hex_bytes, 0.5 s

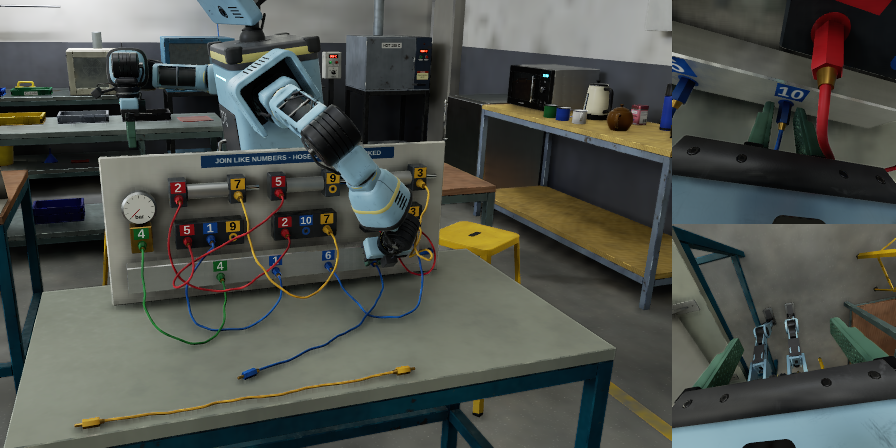R -583 345 1864, 0 100 0, -32 0 95, 110. L 107 598 1580, -25 63 74, 95 -1 33, 26. Base. Camera 671, 0 30 95, 100 -1 0

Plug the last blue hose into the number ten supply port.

8008008008008008000007DE7256267FE818804C40800800800
